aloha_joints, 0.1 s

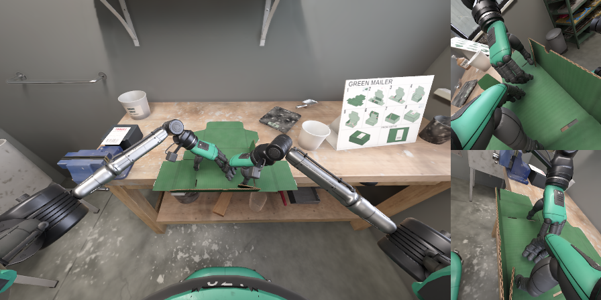R joints 32 36 -44 112 56 -70 -3, 409 -43 28, -13 4 -99, 58 81 -4, 37, tips 15 22 124, 21 74 125, 4 74 126, -12 75 122, -28 77 110. L joints 48 32 -52 85 84 -73 -58, 473 60 15, 1 -2 -100, 5 100 -2, 96, tips 15 9 123, 21 -106 124, 4 -106 125, -13 -107 122, -28 -104 102. Torso joints 325. Base. Head 0 43. Camera 102 1 503, 70 0 -71, 0 -100 0
[0.841, 0.553, -0.914, 1.481, 1.460, -1.268, -1.012, 1.00, 0.015, 0.009, 0.123, 0.021, -0.106, 0.124, 0.004, -0.106, 0.125, -0.013, -0.107, 0.122, -0.028, -0.104, 0.102, 0.554, 0.633, -0.767, 1.949, 0.981, -1.228, -0.047, 0.39, 0.015, 0.022, 0.124, 0.021, 0.074, 0.125, 0.004, 0.074, 0.126, -0.012, 0.075, 0.122, -0.028, 0.077, 0.110, 0.325, 0.000, 0.000, 0.000, -0.005, 0.748]

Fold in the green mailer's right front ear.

[0.847, 0.534, -0.940, 1.453, 1.428, -1.271, -0.999, 1.00, 0.014, 0.008, 0.123, 0.021, -0.105, 0.124, 0.001, -0.112, 0.126, -0.013, -0.107, 0.122, -0.028, -0.104, 0.102, 0.539, 0.662, -0.757, 1.990, 0.884, -1.177, -0.019, 0.41, 0.016, 0.020, 0.125, 0.021, 0.074, 0.125, 0.004, 0.074, 0.126, -0.012, 0.075, 0.122, -0.028, 0.077, 0.110, 0.325, 0.000, 0.000, 0.000, -0.005, 0.748]
